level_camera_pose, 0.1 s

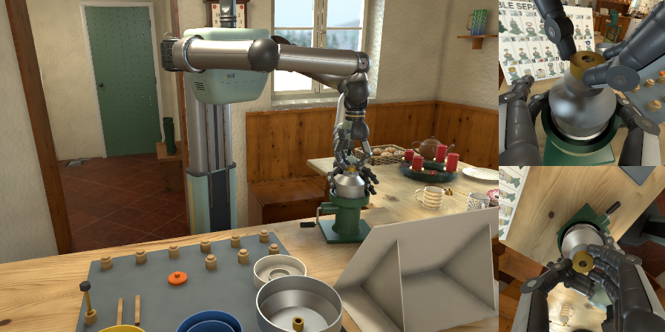R 323 363 1091, 0 100 -4, -81 2 58, 30, tips 0 -24 145, 23 16 145, 0 25 147, -23 17 145. L 324 435 1094, -11 33 -94, -99 -1 11, 84, tips 0 52 145, 23 -78 145, 0 -49 147, -23 -78 145. Base. Camera 607, -1 31 95, 100 2 0
R581591523500600496419502558030t500500500i500500500m500500500r500500500 L581609523489533406401499511084t500500500i500500500m500500500r500500500 B500500500

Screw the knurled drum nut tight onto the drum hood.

R581591523499600496448503585015t500508498m500488497 L581609524489534406401499511069t500477499m500536494
